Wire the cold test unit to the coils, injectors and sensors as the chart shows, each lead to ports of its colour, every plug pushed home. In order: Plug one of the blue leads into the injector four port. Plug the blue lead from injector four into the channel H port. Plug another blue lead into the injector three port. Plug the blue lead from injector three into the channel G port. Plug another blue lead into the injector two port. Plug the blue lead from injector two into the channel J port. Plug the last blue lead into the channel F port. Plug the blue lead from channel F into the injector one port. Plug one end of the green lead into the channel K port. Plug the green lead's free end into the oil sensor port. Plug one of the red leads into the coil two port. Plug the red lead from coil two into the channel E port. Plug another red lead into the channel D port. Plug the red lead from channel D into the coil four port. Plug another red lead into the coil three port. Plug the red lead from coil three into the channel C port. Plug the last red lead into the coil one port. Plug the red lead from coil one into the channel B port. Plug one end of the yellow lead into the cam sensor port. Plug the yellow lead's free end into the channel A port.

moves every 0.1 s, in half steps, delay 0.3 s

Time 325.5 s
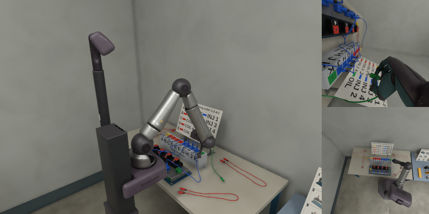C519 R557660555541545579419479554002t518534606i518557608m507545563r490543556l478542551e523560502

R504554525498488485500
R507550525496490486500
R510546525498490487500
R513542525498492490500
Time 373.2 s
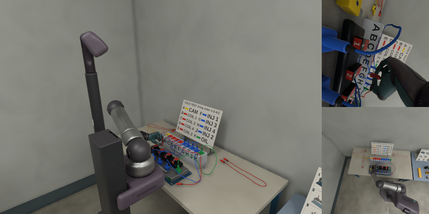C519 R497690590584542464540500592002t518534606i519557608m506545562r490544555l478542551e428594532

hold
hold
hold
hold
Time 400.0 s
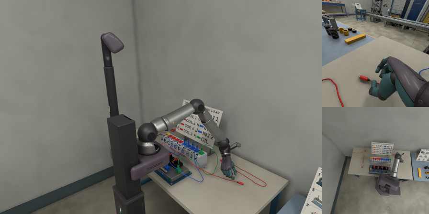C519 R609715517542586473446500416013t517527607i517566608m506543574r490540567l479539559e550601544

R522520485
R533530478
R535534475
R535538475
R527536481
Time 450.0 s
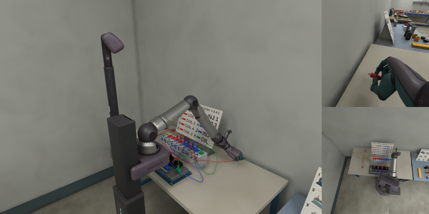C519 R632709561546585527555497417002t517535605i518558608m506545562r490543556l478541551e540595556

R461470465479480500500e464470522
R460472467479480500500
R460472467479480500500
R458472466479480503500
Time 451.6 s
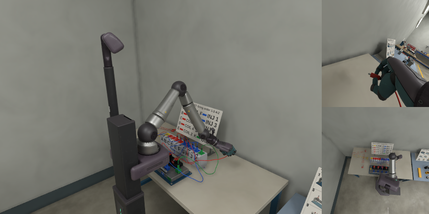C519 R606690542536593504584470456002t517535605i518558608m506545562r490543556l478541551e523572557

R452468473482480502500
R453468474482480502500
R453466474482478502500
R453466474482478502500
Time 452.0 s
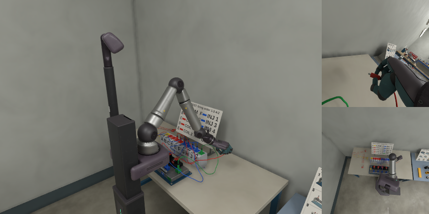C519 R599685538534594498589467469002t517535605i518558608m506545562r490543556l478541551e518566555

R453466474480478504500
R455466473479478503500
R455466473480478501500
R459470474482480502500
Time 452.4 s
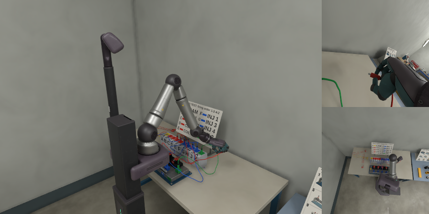C519 R593680535534594493592466481002t517535605i518558608m506545562r490543556l478541551e515561552

R463474478485482502500
R472480480487486502500
R479486487492490500500
R488490492
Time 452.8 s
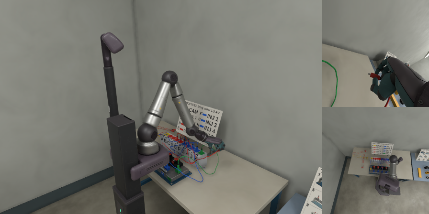C519 R585675530534593485594466498002t517535605i518558608m506545562r490543556l478541551e508554546

hold
hold
hold
hold
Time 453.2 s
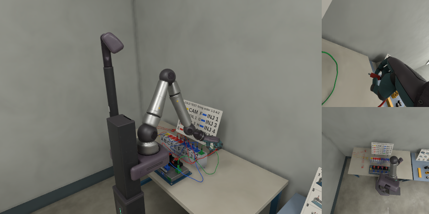C519 R582672528534592483594466505002t517535605i518558608m506545562r490543556l478541551e506553545

hold
R498498496
hold
hold
R500500497
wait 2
B498502500
B494510500
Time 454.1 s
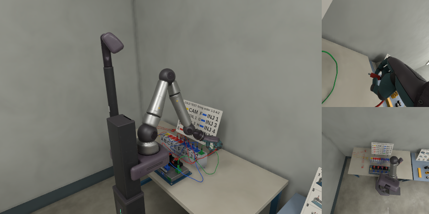C519 R582672528534592483594466505002t517535605i518558608m506545562r490543556l478541551e506552544

R497498497 B488521500
B482533500
B476542500
B472549500
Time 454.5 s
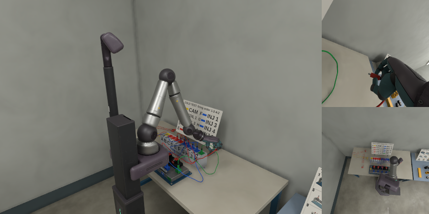C519 R579672528534593483594466505002t517535605i518558608m506545562r490543556l478541551e502552546

B469553500
B469554500
B469554501
B471552501
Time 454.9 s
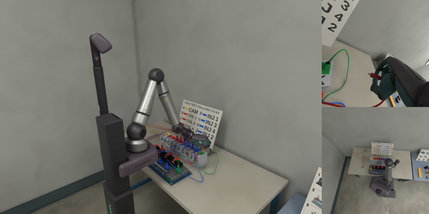C519 R559672537534592483594466505002t517535605i518558608m506545562r490543556l478541551e480552555

B473547500
B477539500
B483529500
B489519500
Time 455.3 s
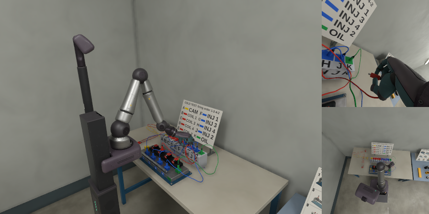C519 R534672548534592483594466505002t517535605i518558608m506545562r490543556l478541551e456552566

B495508500
hold
hold
hold
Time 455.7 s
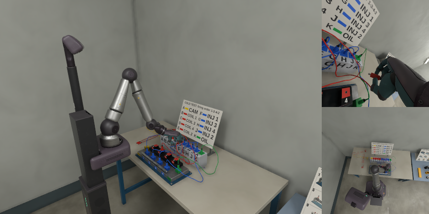C519 R522672553534592483594466505002t517535605i518558608m506545562r490543556l478541551e447553569

hold
hold
hold
hold
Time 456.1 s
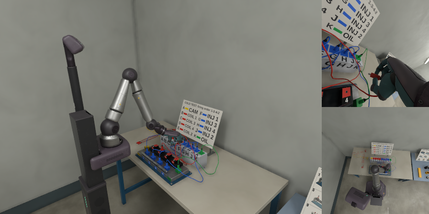C519 R522672553534592483594466505002t517535605i518558608m506545562r490543556l478541551e447552569

R499500499499498499500
R499502499497496500500
R497504500493492499500
R497506500487490499500
R497508500484486499500
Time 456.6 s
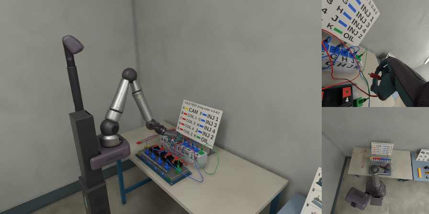C519 R522672553535592483594466505002t517535605i518558608m506545562r490543556l478541551e447553570

R497508500482484500500
R497510500480482498500
R497510500479482497500
R497512503479482497500
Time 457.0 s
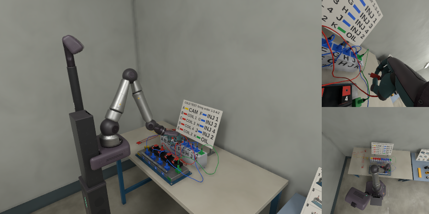C519 R522673553536591479593466513002t517535605i518558608m506545562r490543556l478541551e447554572

R497512503479482497500
R497510503480482498500
R497510500480482498500
R497510500480482495500
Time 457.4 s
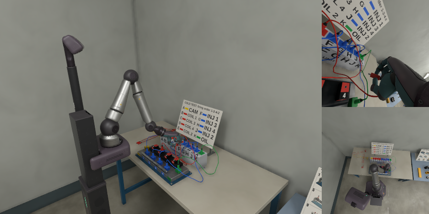C519 R522675554539588472591468526002t517535605i518558608m506545562r490543556l478541551e448557576

R496512502480482495500
R496512502479482497500
R496512502479482497500
R497512500479482497500
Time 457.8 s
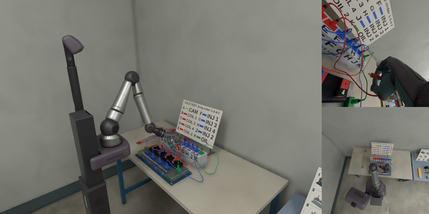C519 R522676554543584467588470537002t517535605i518558608m506545562r490543556l478541551e449559578

R497512500480484495500
R496512502480484495500
R496512502478484494500
R497512500477482496500
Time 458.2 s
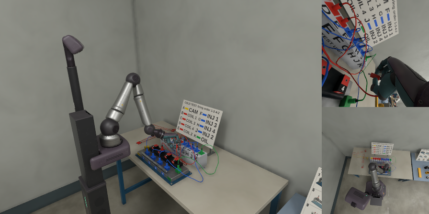C519 R521678554548579462583473549002t517535605i518558608m506545562r490543556l478541551e450563582

R497512500477482496500
R497512500477482496500
R497512500480484495500
R496512502480484495500
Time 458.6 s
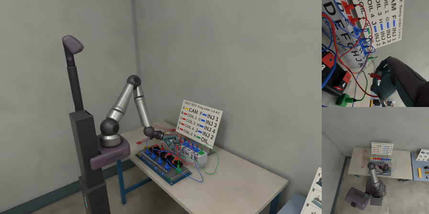C519 R521680555555572457576479561002t517535605i518558608m506545562r490543556l478541551e450569588

R496512502478484494500
R497512500478484494500
R497512500478484494500
R496514499478484494500
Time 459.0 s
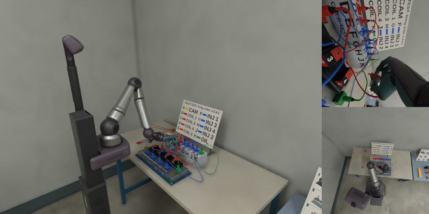C519 R521682555560565454570485570002t517535605i518558608m506545562r490543556l478541551e450574593

R496514499478484494500
R496516499480486493500
R497520500481486494500
R497528500484488494500
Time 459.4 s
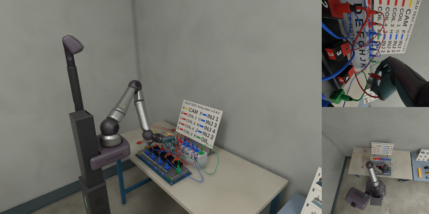C519 R521684555566557452563492577002t517535605i518558608m506545562r490543556l478541551e450580598

R499534499487490496500
R500538497
R500536497
R500528497
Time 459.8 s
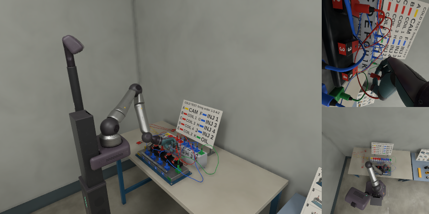C519 R520687556572550452557498582002t517535605i518558608m506545562r490543556l478541551e450588603

R500518497
hold
hold
hold
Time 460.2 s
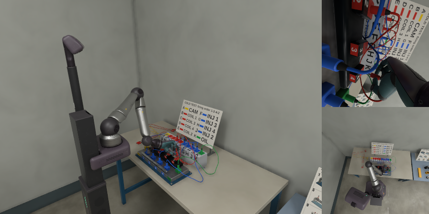C519 R521693556573548452555500583002t517535605i518558608m506545562r490543556l478541551e452594605

hold
R497508497503500497500
R497514497504500496500
R497520497504500496500
R497518497
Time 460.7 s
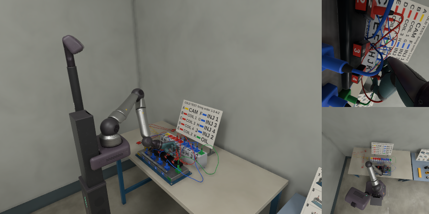C519 R521693556573548452555500583002t517535605i518558608m506545562r490543556l478541551e452595605

R497516497503500497500
R498514496504500498500
R498514496504500498500
R498512496504500498500
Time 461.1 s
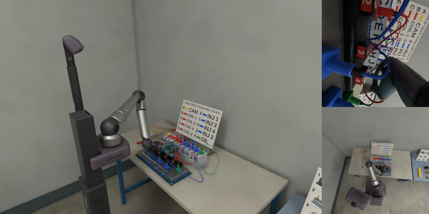C519 R520696556574548453555497583002t517535605i518558608m506545562r490543556l478541551e454600606

R498512496t502509496i502489493
R498510496501500499500t503511495i503488492
Rt503513494i503486491
Rt503514493i502484490
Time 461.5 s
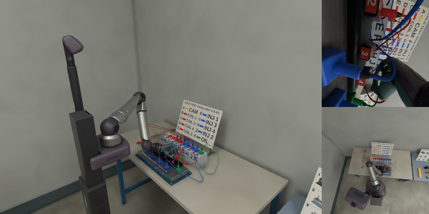C519 R520698555575548454555494583001t516535605i518558608m506545562r490543556l478541551e455602606

Rt504517491i500482488
Ri502481487
Rt505517491
hold
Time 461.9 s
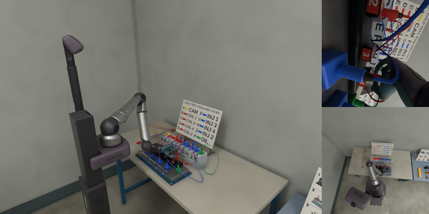C519 R520699556575547454555494583001t515536605i520558608m506545562r490543556l478541551e455603606

hold
R497508495503500500500
R497512492504500498500
R497516492504500498500
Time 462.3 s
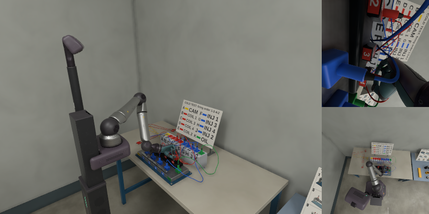C519 R520699556575547454555494583001t515536605i519558608m506545562r490543556l478541551e455603606

R498520493
hold
R500518494
hold
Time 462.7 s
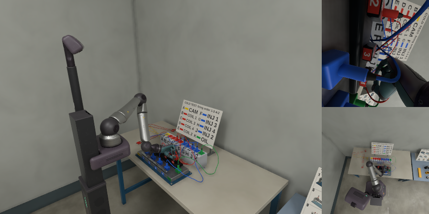C519 R520699555576547455555491583001t514536605i519559608m506545562r490543556l478541551e456604606

hold
hold
R498504496493500505500t503509496i501489495
R499498499491500508500t501500500i500499500
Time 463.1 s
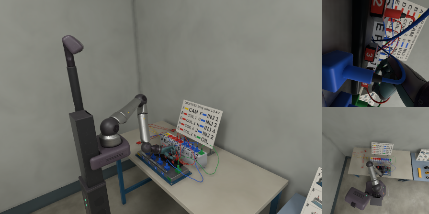C519 R520700555576547455555490583000t513536604i519559608m506545562r490543556l478541551e457606606

R499498499489500506500t500498501i500502500
Rt500496501i500504500
Rt500491500i499509499m500499503r500499502l500499501
R499498499t502491501i499509499m500499507r500500504l501497503
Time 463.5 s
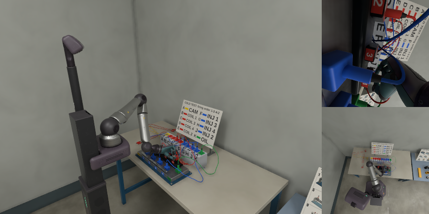C519 R520700556575548454555493583001t513536605i518559608m506545562r490543556l478541551e456605606

R496496502t503495501i499505500m500498507r500499504l501498505
R489494503m500500506r500497504
R479486511t502500500i500499500m500500505r500498504l500500502
R471476517r500499505l500500502
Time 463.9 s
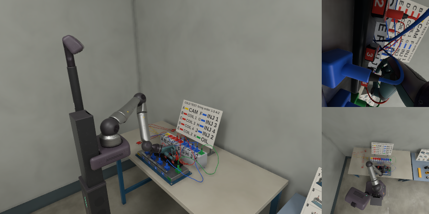C519 R520700556574547453555497583015t514526606i517569608m506544567r490543559l479539553e455603606

R466458520501498501500m500500502r500501503
R467440522502496504500t500494501i499506500r500500502l500500502
R474424520503492511500t498487506i498516509m500500501r500500501
R483416519504488517500t498484513i498516514l501500502
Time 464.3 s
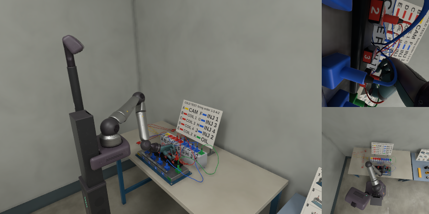C519 R518698557574547453555497583015t517526606i517568608m506543573r490540564l479539556e452601607

R488416519507482522500t498487513
R491422522507478525500i500505505
R492430527509476529500t498498502
R488440535510476531500t500499500
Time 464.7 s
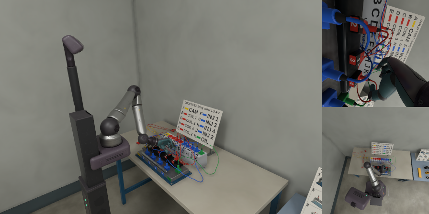C519 R513686562574553457551499586038t515511616i515585620m506543574r490540566l479539559e444580601

R481450545510476531500t501499500
R476460554512476532500t501498501
R470470567512476532500
R466480577513476533500t499499500
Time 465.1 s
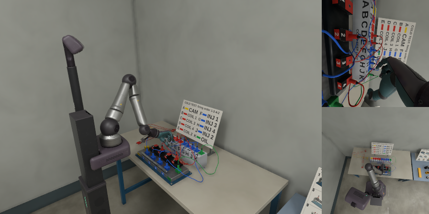C519 R511676568569566469540501592044t514507621i515588622m506543574r490540566l479539559e440559583

R458490586512476535500
R453500592511476536500t499500500
R448508598511476536500
R445512601511476536500t501500500
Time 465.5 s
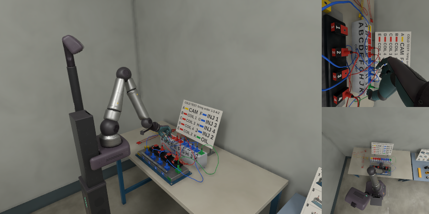C519 R506672579559579483527501596045t514505622i515588622m506543574r490540566l479539559e436549569

R439518601508476536500
R436522601505476537500e527510503
R435524600502474534500
R432526597499474534500
